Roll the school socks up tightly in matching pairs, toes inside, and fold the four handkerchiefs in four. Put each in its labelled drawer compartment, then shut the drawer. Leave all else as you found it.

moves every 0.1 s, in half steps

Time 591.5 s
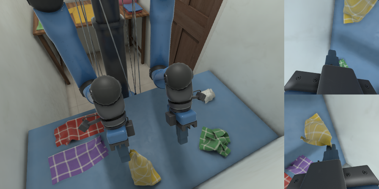C553 R490617274519584449518446418002e445623351 L537618288518584450473554580000e524622377

hold
hold
hold
hold
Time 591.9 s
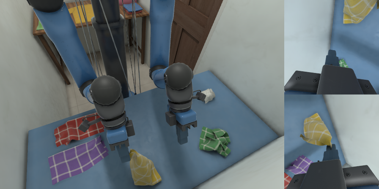C553 R490618274519584449518446418002e445623351 L537618288518584450473554580000e524622377

hold
hold
hold
hold
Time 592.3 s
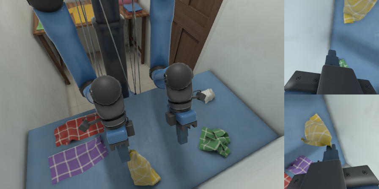C553 R490618274519584449518446418002e445623351 L537618288518584450473554580000e524622377

hold
hold
hold
hold
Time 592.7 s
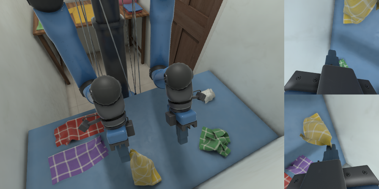C553 R490618274519584449518446418002e445623351 L537618288518584450473554580000e524622377

hold
hold
hold
hold
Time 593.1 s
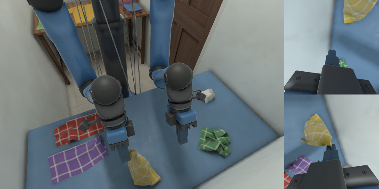C553 R490618274519584449518446418002e445623351 L537618288518584450473554580000e524622377

hold
hold
hold
hold
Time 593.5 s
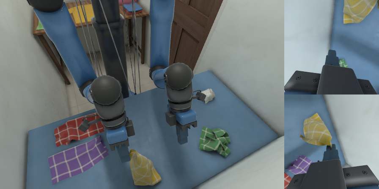C553 R490618274519584449518446418002e445623351 L537618288518584450473554580000e524622377

hold
hold
R500494500 L500494500
R500482500e500484500 L500482500e500484500
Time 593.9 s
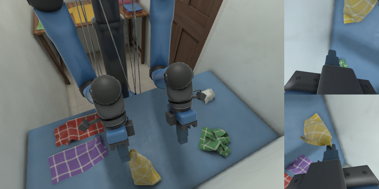C553 R490617274519584449518446418002e445623351 L537617288518585450473553580000e524622377

R500466500e499466502 L500466500e499466502
R499454502e500456500 L499454502e500456500
R499448502e503456497 L499448502e499456496
R499450502e504456495 L500450500e500456494
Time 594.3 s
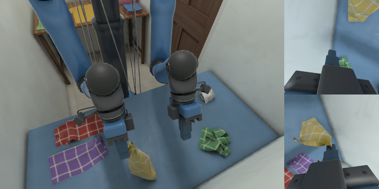C553 R490606274519584449518446418002e445614350 L537607288518584450474554580000e524613376

R500458500e501460498 L500458500e500460500
R500462500e500462500 L500462500e499462502
R500464500e497462501 L500464500e499462502
R499474502e493466508 L499474502e499466508
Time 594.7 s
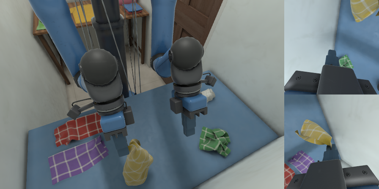C553 R490598274519584449518446418002e445605350 L537599288518584450473554580000e524604376

hold
hold
R501500498
L501498498
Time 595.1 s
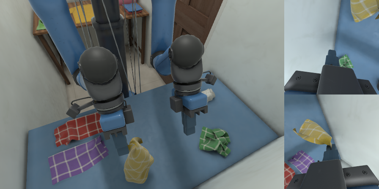C553 R490597274519584449518446418002e445603351 L537598288518584450473553580000e524602377

hold
hold
R499498502
hold
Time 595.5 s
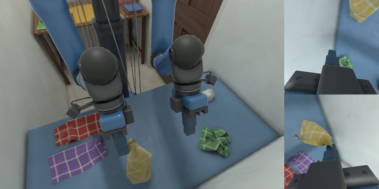C553 R490597274519584449518446418002e445603351 L537598288518584450473554580000e524602377

hold
hold
hold
hold
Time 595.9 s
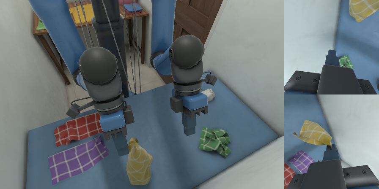C553 R490597274519584449518446418002e445603351 L537598288518584450473553580000e524602377

hold
hold
hold
hold
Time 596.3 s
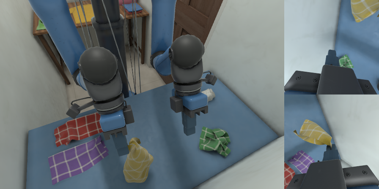C553 R490597274519584449518446418002e445603351 L537598288518584450473554580000e524602377

hold
hold
hold
hold
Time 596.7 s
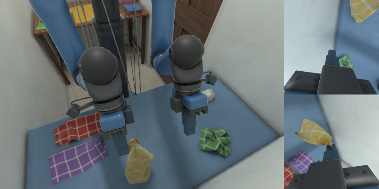C553 R490597274519584449518446418002e445603351 L537598288518584450473554580000e524602377

hold
hold
hold
hold
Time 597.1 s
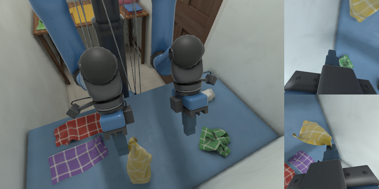C553 R490597274519584449518446418002e445603351 L537598288518584450473553580000e524602377

hold
hold
hold
hold
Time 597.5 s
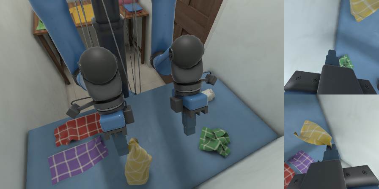C553 R490597274519584449518446418002e445603351 L537598288518584450473554580000e524602377

hold
hold
hold
hold
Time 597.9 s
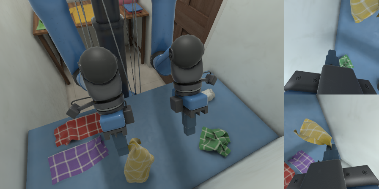C553 R490597274519584449518446418002e445603351 L537598288518584450473554580000e524602377

hold
hold
hold
hold
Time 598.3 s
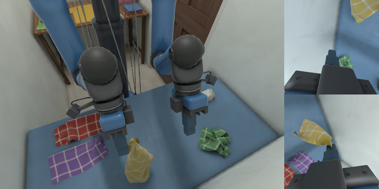C553 R490597274519584449518446418002e445603351 L537598288518584450473553580000e524602377

hold
hold
hold
hold
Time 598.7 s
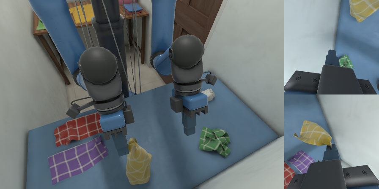C553 R490597274519584449518446418002e445603351 L537598288518584450473553580000e524602377

hold
hold
L495504509498500506506
L491512518498498512508
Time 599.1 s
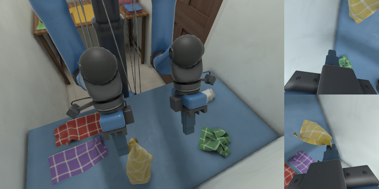C553 R490597274519584449518446418002e445603351 L536599289516585449472553580000e525603378

L486520527498498518500
L480526533498498525511
L473530535496496528500
L471532534496496530505
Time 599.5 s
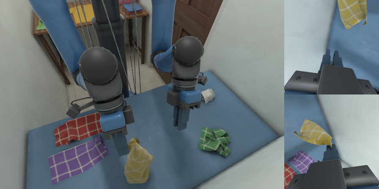C553 R490597274519584449518446418002e445603351 L532605297501585447460548578017e526606386

L469534533495498532500
L468532529495498532506
L468532525495496532500
L469532523497496533505
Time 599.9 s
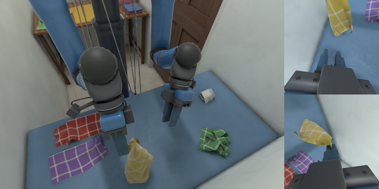C553 R490597274519584449518446418002e445603351 L525613303481581444447539575028e526610399

L470532519497496533500
L470530513495496532500
L470530506495496532500
L471530503495498532503
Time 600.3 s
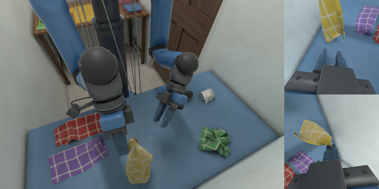C553 R490597274519584449518446418002e445603351 L518620305464572441436527572031e525612409

L470530500496498530500
L467530499496496530500
L462530495495496532500
L460528494495496532500
